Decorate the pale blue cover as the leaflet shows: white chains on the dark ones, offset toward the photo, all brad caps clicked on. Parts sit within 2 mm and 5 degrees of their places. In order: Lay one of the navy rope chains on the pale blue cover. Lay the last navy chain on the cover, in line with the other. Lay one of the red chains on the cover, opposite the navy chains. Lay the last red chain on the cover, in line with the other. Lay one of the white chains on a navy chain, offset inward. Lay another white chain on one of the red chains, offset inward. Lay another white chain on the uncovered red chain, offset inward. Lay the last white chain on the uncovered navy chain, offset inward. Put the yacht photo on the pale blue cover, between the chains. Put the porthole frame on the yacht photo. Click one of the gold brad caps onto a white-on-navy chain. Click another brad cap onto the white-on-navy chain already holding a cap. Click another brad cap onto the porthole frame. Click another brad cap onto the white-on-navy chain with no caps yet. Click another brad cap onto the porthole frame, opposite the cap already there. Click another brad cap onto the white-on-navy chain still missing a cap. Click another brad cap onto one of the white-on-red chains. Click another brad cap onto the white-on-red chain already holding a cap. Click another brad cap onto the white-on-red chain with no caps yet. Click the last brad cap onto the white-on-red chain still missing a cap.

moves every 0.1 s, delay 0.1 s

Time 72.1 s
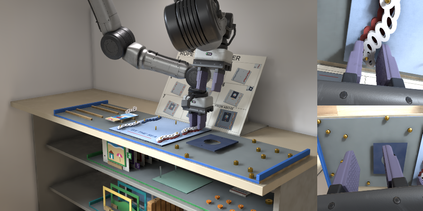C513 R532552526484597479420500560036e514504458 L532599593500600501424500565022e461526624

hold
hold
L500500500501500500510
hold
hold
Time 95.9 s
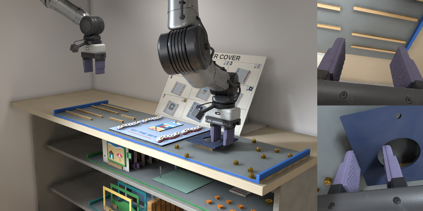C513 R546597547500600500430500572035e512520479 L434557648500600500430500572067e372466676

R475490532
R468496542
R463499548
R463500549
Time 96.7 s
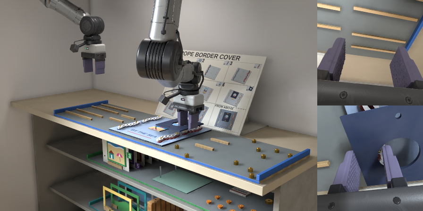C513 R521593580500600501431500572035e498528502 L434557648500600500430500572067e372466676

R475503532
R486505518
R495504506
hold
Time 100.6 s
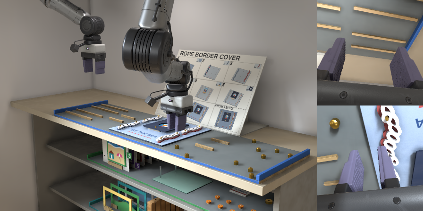C513 R512590556500600500430500572024e492517478 L434557648500600500430500572067e372466676

R500499475
R500500490
hold
hold
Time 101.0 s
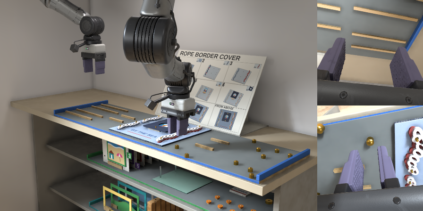C513 R512590546500600500430500572024e492514473 L434557648500600500430500572067e372466676

hold
R499504500
R499508500
R499516500
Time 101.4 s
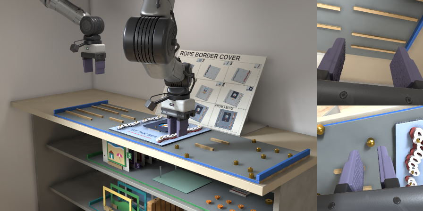C513 R512592546500600500430500572024e492514473 L434557648500600500430500572067e372466676

R499522500
R499522500
R499516500
R499510500
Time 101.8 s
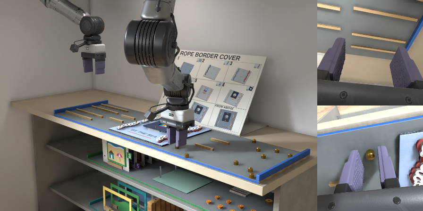C513 R511599546500600500430500572024e493516476 L434557648500600500430500572067e372466676

R500505500
R500502500
hold
R500500500500500499476
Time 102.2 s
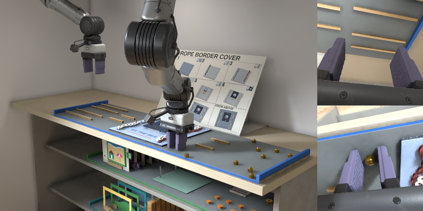C513 R511601546500600500430500572024e493517477 L434557648500600500430500572067e372466676

hold
R500500500
hold
hold
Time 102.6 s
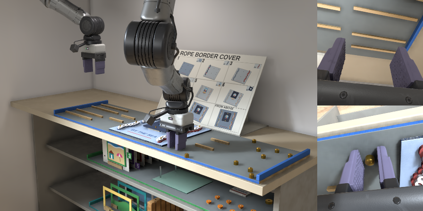C513 R511601546500600500430500572018e492516477 L434557648500600500430500572067e372466676

hold
hold
hold
Re511501497
Re526502494
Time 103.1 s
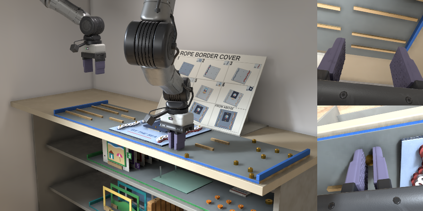C513 R511601546500600500430500572012e492516477 L434557648500600500430500572067e372466676

Re538502493
Re541501494
Re542500497
Re541500500
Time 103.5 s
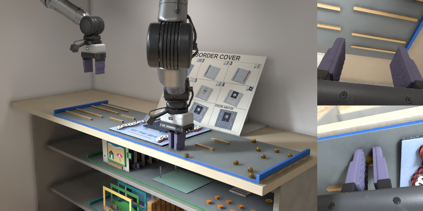C513 R511601546501600500430501572012e505517474 L434557648500600500430500572067e372466676

Re541500502
R500499500e536499503
R500494500500500501500e523498500
R499488502e510497498
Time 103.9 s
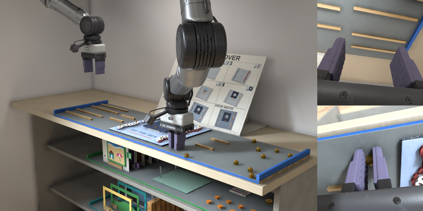C513 R511601546501600500430501572012e521517475 L434557648500600500430500572067e372466676

R498482508
R496480519
R494487537
R491495553
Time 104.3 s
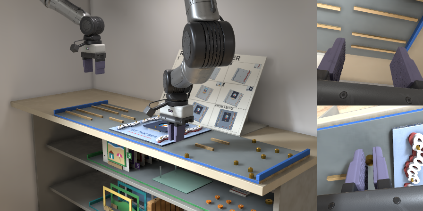C513 R511595550500600500430500572012e524517475 L434557648500600500430500572067e372466676

R489499563
R489499564
R489499563
R490500563e490515559
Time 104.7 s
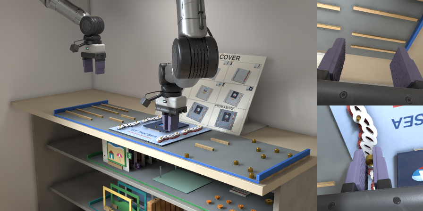C513 R507593573500600500430500572012e518527495 L434557648500600500430500572067e372466676

R489500564e491511561
R490499564
R489499564
R489499563
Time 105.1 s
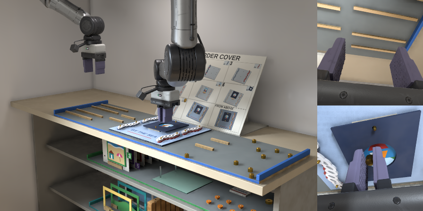C513 R503593599500600500430500572012e513532520 L434557648500600500430500572067e372466676

R489499561
R490499556
R493499541e497491542
R496499524e504493525
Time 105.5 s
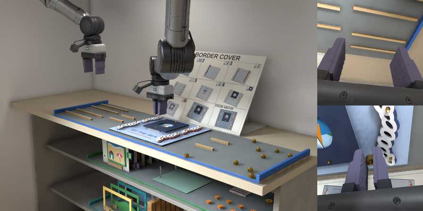C513 R499593624500600499430500572012e509529545 L434557648500600500430500572067e372466676

R499500508e506497510
R500500502
hold
hold
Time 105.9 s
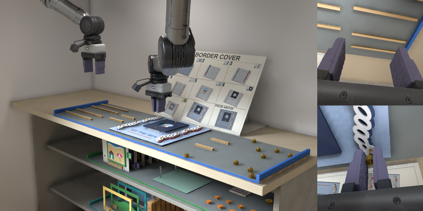C513 R498593631500600500430500572012e510528552 L434557648500600500430500572067e372466676

R500502500
R500505500e505499502
R500506501e508499504
R501506501e509499504
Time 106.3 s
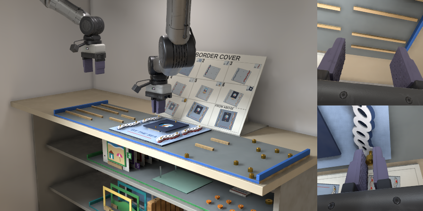C513 R498594631500600500430500572012e511527553 L434557648500600500430500572067e372466676

R500506500
R500506500
R500506500
R500505500
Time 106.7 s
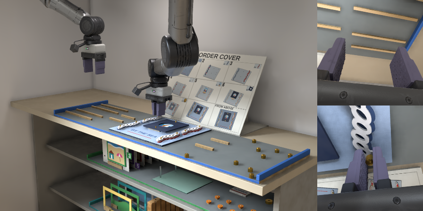C513 R498597631500600500430500572012e513527554 L434557648500600500430500572067e372466676

R500505500
R500505500e505499503
Re506499502
hold
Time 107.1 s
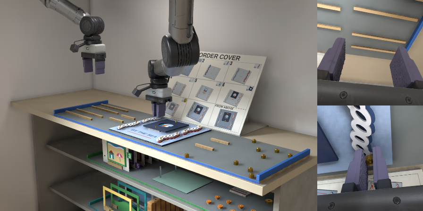C513 R498598631500600500430500572012e514527555 L434557648500600500430500572067e372466676

hold
R500502500
R500500500500500500510
hold
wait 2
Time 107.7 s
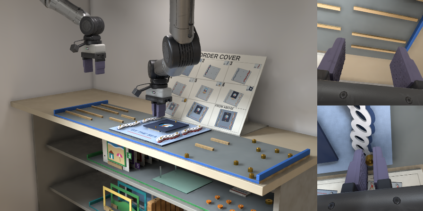C513 R498598631500600500430500572016e514527555 L434557648500600500430500572067e372466676

hold
hold
R500494500
R501488497
R504485484
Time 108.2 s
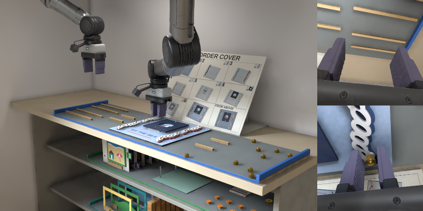C513 R498597631500600500430500572022e515527555 L434557648500600500430500572067e372466676

R507487468
R509493450
R511497440
R512500434500500500500e518504435
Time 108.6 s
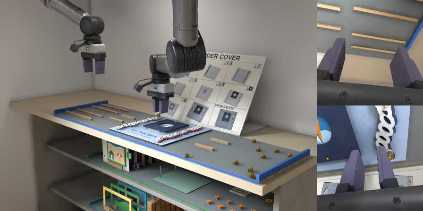C513 R501591616500600500430500572022e519531534 L434557648500600500430500572067e372466676

R513500434
R513500434
R512500434
R512500434
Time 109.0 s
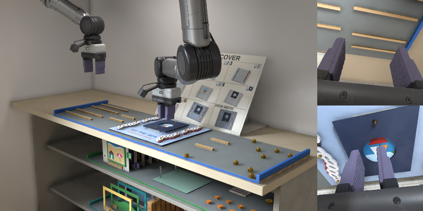C513 R505591593500600500430500572022e524530515 L434557648500600500430500572067e372466676

R513500434
R513500435e519477443
R512499435e521473445
R513499435
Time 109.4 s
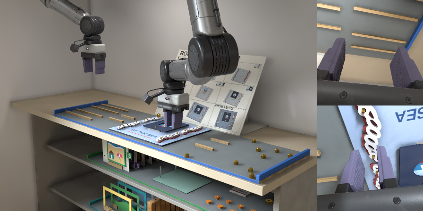C513 R511591563500600500430500572022e533520484 L434557648500600500430500572067e372466676

R513499435
R512500436
R512500441
R509500456
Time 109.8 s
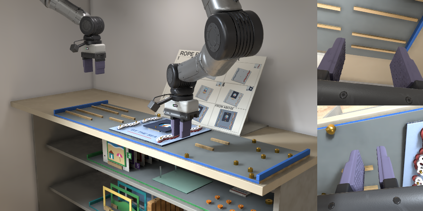C513 R515590540500600500430500572022e538510469 L434557648500600500430500572067e372466676

R505499474
R502500490
R501500496
hold
